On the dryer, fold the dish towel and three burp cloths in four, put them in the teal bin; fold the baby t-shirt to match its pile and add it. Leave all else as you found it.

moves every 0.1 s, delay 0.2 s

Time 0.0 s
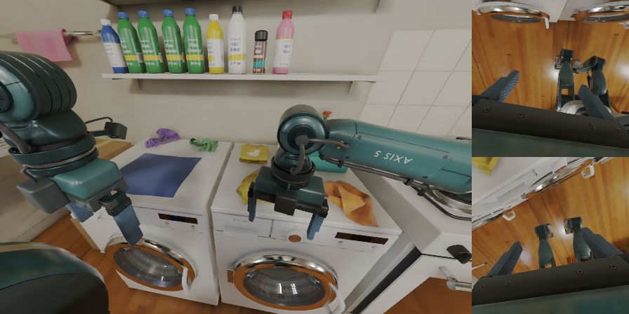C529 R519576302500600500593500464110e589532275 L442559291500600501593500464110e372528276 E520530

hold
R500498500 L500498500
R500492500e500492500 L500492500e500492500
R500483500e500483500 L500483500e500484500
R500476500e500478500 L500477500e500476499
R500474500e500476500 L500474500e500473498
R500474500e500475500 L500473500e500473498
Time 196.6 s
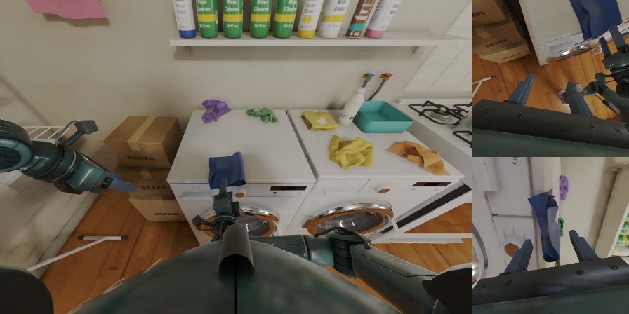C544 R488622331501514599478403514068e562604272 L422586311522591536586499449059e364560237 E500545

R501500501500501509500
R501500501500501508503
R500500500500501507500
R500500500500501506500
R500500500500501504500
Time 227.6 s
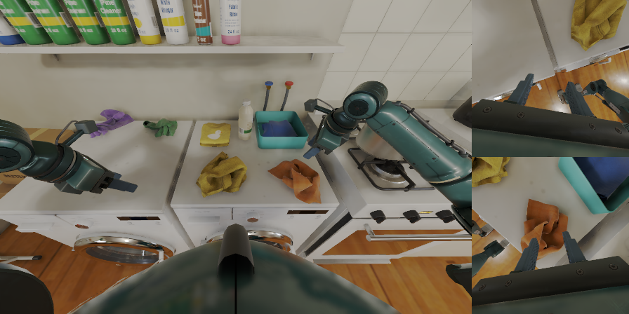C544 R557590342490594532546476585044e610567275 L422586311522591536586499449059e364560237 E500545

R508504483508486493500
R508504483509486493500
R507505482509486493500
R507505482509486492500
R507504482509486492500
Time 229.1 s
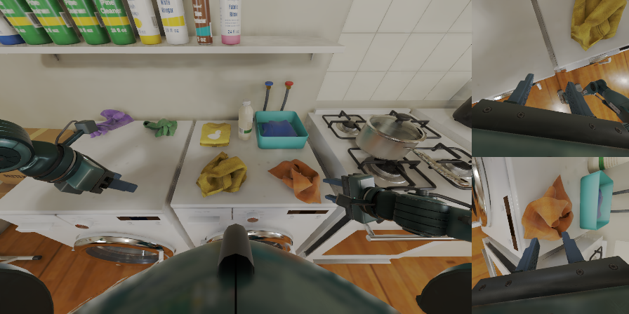C544 R569607316481567572484426565042e630537233 L422586311522591536586499449059e364560237 E500545

R506519490510496502500
R505517491509497502500
R505515492508497502500
R504513494507497502500
R503510495506498501500
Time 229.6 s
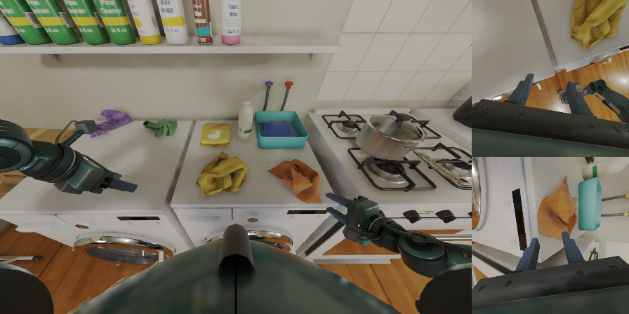C544 R571618310474553581484415550042e630537232 L422586311522591536586499449059e364560237 E500545

R501506497503499501500
hold
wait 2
R500499500
R500499500500500500495
R500498503499501499500
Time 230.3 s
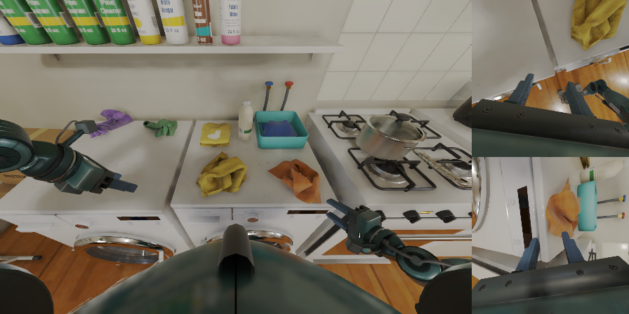C544 R572621308470547583484412544042e630540232 L422586311522591536586499449059e364560237 E500545

R499497506497501499494
R498495508494501498500
R498494510493502498492
R498492512492503497500
R497491514491503497492
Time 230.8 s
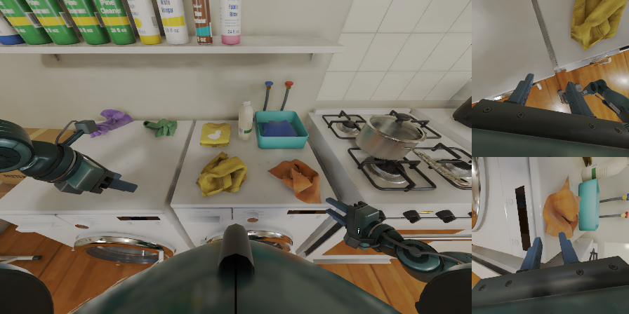C544 R572620311472551581483414548031e630539233 L422586311522591536586499449059e364560237 E500545

R497491515490503497500
R497491515489503497494
R497495515491502497500
R496500515493501498500
R496506516496501499500
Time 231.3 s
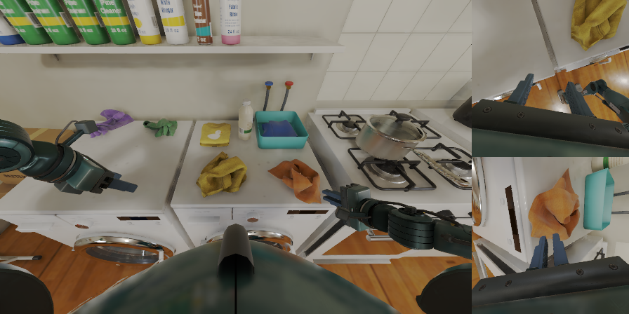C544 R571615318480565573482424563009e630541234 L422586311522591536586499449059e364560237 E500545

R496510516498501500491
R498513512
R499513509
R500512505
R499511501
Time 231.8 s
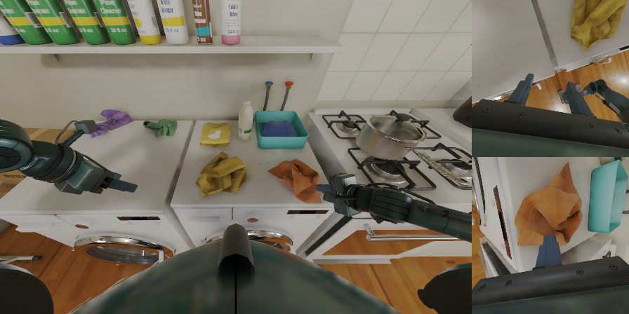C544 R569619326482571568482429569000e629551239 L422586311522591536586499449059e364560237 E500545

R500507500
hold
hold
hold
hold
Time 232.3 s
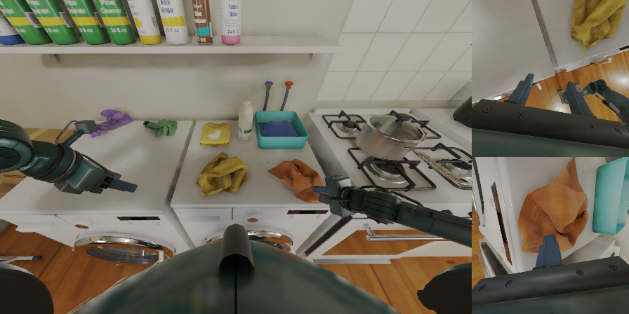C544 R569623327482571568482429568000e628555240 L422586311522591536586499449059e364560237 E500545

R500501500
R500502500
R500503500
hold
R500502500
R500503500
hold
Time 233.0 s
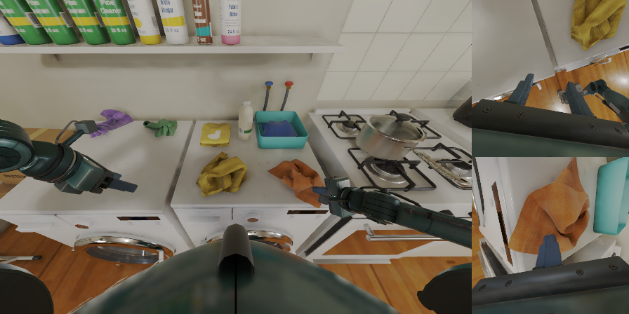C544 R569624327482571568482429568000e628556240 L422586311522591536586499449059e364560237 E500545

R500502500
R500502500
R500503499
R500502496
R500502494
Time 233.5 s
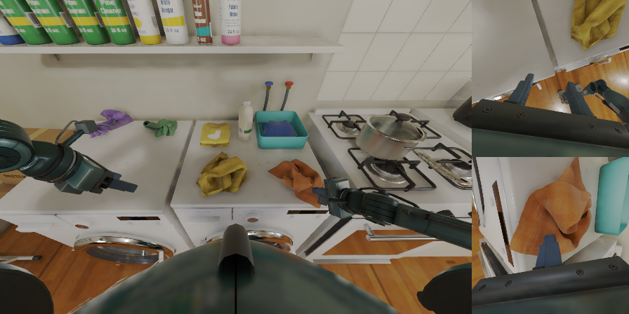C544 R569625327482571568482429569000e628556241 L422586311522591536586499449059e364560237 E500545

R500503493
R501503493
R501504493
R500503493
R500503492
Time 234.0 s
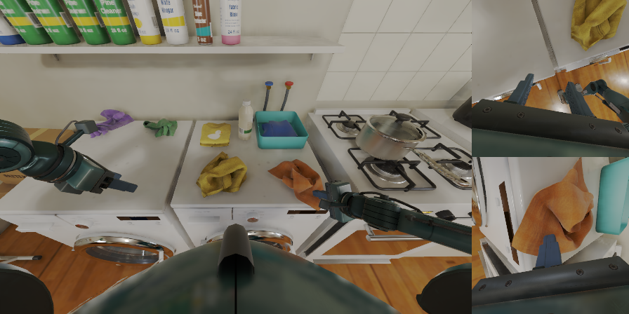C544 R569626325482570569482429568000e628555239 L422586311522591536586499449059e364560237 E500545

R501503492
R501503492
R500503492
R500503492
R500503493
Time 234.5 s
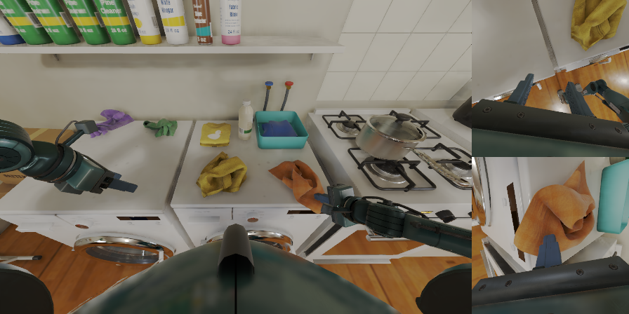C544 R569626322482570569482429568000e629553238 L422586311522591536586499449059e364560237 E500545

hold
hold
hold
R502496495
R504489491499500500510
R505483489501500500507
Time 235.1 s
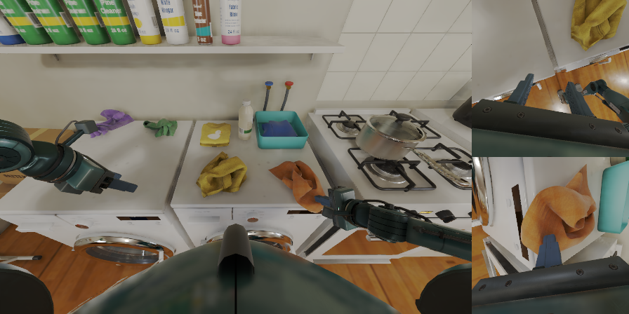C544 R569626319482570569482429568000e629552237 L422586311522591536586499449059e364560237 E500545

R505484486503500501521
R505492485507500502500
R504501485511500503500
R502505485513500504520
R502505483515500504500
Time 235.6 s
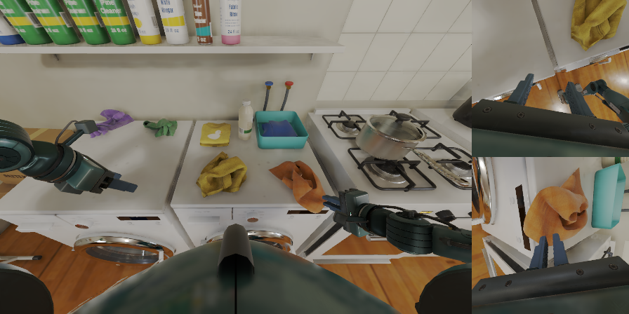C544 R571619313482567572483425564015e630541234 L422586311522591536586499449059e364560237 E500545

R502504483515500504514
R501503485513500504500
R500502489510500503500
R500501494
hold
